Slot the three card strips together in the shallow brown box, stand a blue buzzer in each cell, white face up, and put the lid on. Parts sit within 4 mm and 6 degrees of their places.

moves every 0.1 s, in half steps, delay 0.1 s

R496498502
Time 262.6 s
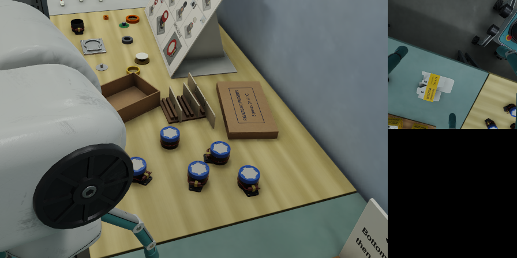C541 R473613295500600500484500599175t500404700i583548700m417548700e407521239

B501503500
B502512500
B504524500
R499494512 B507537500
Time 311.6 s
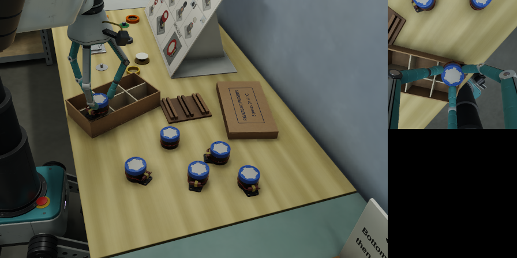C541 R454637421500600500408500460038t500475699i523513699m478513699e448542335

R490510524500532500500
R495510512500516500500
hold
hold
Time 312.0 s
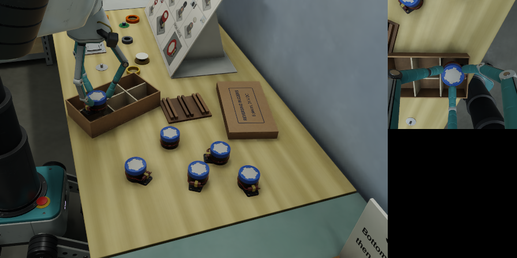C541 R453639425499600500402499478038t500475699i523513699m478513699e451546339

hold
R498506501499500498500
R499516503e499502498
R499526503e500504500
R499532503
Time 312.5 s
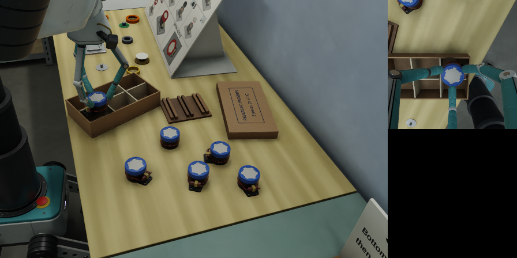C541 R453640425500600500402500479038t500475699i523513699m478513699e451546339

R498532501
R496528502
R498518501
hold
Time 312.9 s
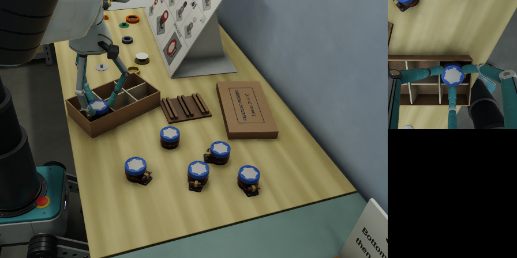C541 R453646425500600500402500479038t500475699i523513699m478513699e451548340

hold
hold
Rt500509498i487492496m513494496
Rt500503499i496497499m504498499
Rt500499500i501500500m499500500
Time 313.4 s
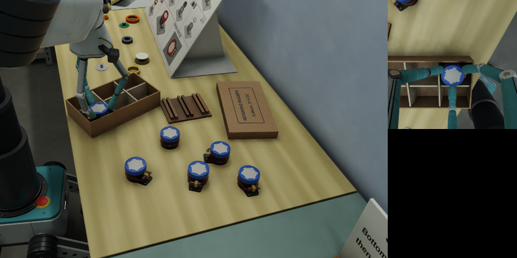C541 R453647425500600500402500479039t500475699i523513699m478513699e451549340

Rt500499500i501501500m499500500
Rt500498500i501501500m498501500
Rt500498500i501501500
R496494502
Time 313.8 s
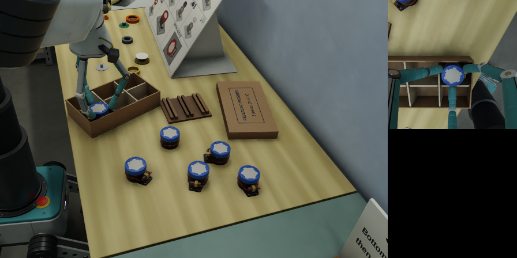C541 R453647425500600500402500479043t500473699i525514699m476514699e451549340

R496484502t500499500m499501500
R502470499t500499500i501500500
R525464484500492500500t500498500
R553464463500484500500t500499501m499500500
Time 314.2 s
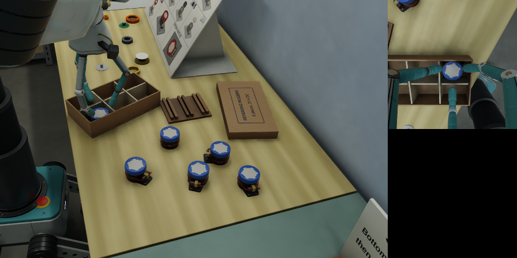C541 R453644425500600500402500478046t500471699i526515699m475515699e451548340

R582474442500474500500t500499501
R602484427500468500500
R612492421500466500500
R616494419500464500500
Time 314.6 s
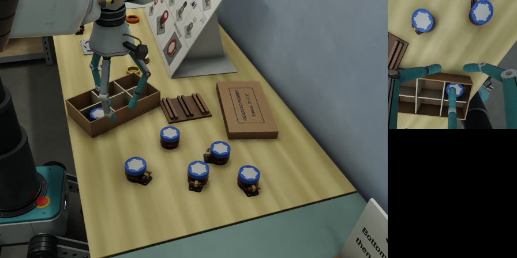C541 R467640415500600500407500464047t500470700i526515699m474515699e447542334

R614494420499464498500e479476477
R614492420499464498500e487476484
R613492419499464498500
R614494420500464500500
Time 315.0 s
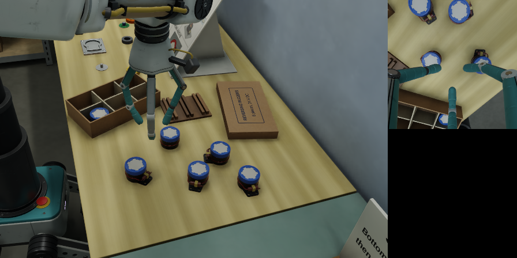C541 R488640401500600500416500445047t500470700i526515699m474515699e443538330

R607498424500466500500
R594502434501468497500
R567510452501476497500
R539518472
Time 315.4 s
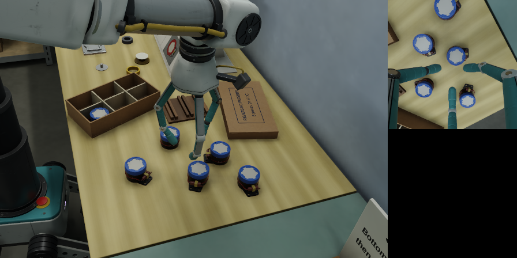C541 R506640388499600500429500430048t500470700i526515699m474515699e444537331

R517514489499494498500
hold
hold
R496498502
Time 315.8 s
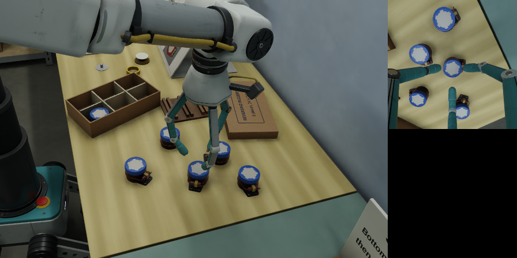C541 R510642385500600500432500427048t500470700i526515699m474515699e445538332

hold
hold
R496506502t500497500i503502500m497502500
R496516502500498500500
R496532502
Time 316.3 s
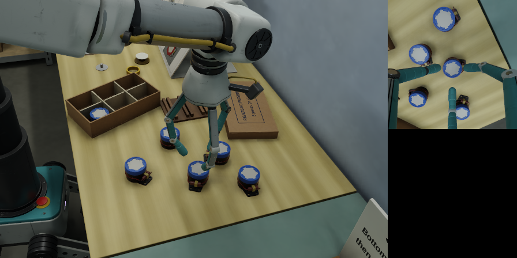C541 R510643385500600500432500427051t500468700i527516699m472516699e445538332

R499544503
R498542501
R498532501
R496516502
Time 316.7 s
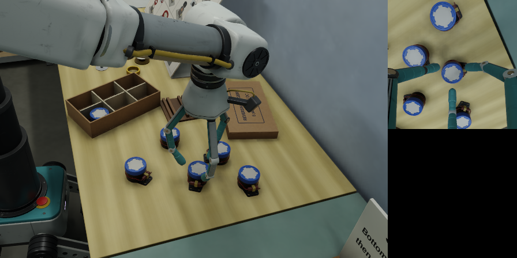C541 R510650385500600500432500426054t500467700i529516699m471517699e446541333

hold
hold
hold
Rt500506500i495497500m504497500
Ri491495500m509495500
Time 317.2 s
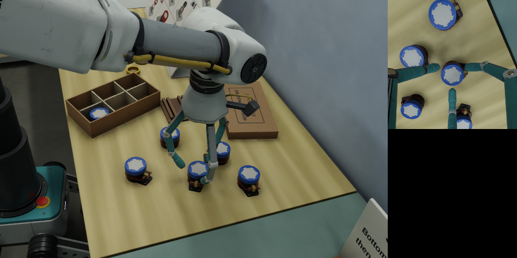C541 R510652385500600500432500426054t500467700i529516699m471517699e446542334

Rt500506500i496498500m504498500
Rt500505500i496498500m504498500
Rt500504499i496498499m504498499
Rt500508498i488493497m511493497
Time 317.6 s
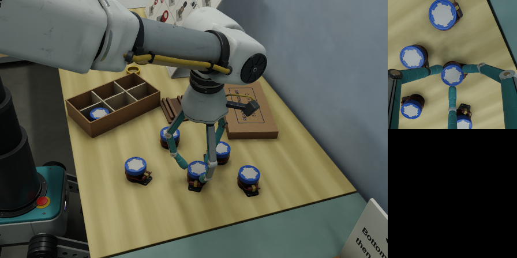C541 R510652385500600500432500426041t500474700i523514700m476514700e446542334

Rt500513496i482489494m517490494
Rt500513496i482489494m518489494
R499492503t500513496m517490495
R499480503
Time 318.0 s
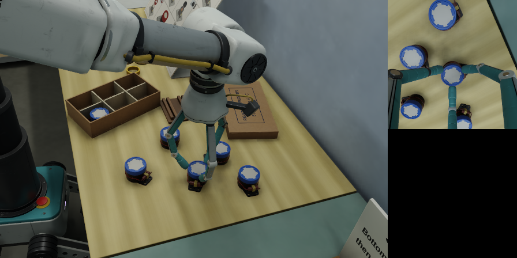C541 R510652385500600500432500426038t500475699i522513699m478513699e446542334

R497456504
R495428503
R481420519500504500500
R458432545500514500500e494472489
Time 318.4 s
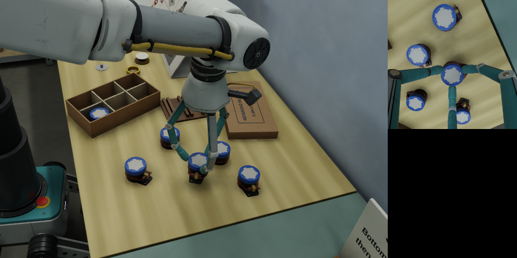C541 R509644385500600500432500426038t500475699i522513699m478513699e446540332

R433456575498524501500
R418476592498532501500
R411490600498536501500
R410496603500536500500m518491495
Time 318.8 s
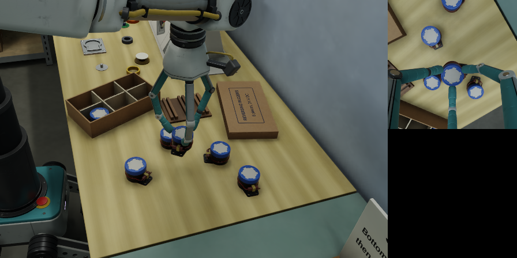C541 R499637397500600500423500437038t500475699i522513699m478513699e445536331

R408498604501536502500
R408498604501536502500
R408498604501536502500
R407498602500536500500e537520544
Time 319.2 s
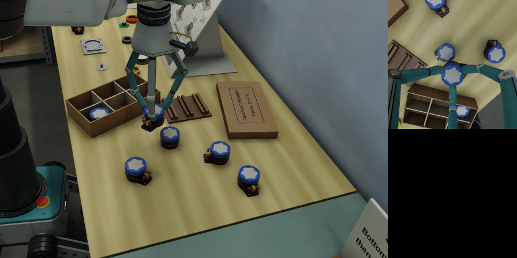C541 R483637415500600500411500455038t500475699i522513699m478514699e450539336

R412498598501536502500e539518547
R419498589501532502500
R434504572501526502500
R454508550500518500500
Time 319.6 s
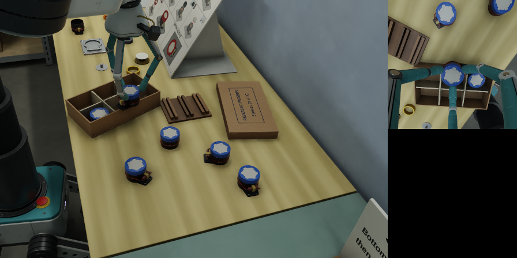C541 R469637431500600500404500473038t500475699i522513699m478514699e457542345

R472510529
hold
R496502505500502500500
hold
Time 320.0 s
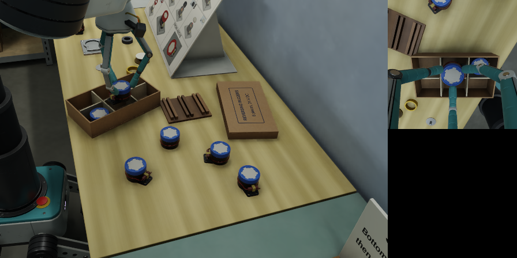C541 R464639436500600500402500479038t500475699i522513699m478514699e460545350

hold
hold
R498506501
R498516501
R498528501
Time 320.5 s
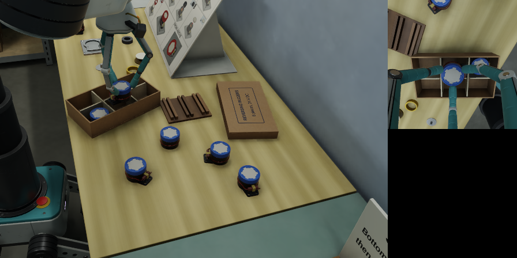C541 R465639436500600500402500480038t500475699i522513699m478514699e460546350

R499534503
R497534504t500511497i481490493m517490494
R498528501
R496516502
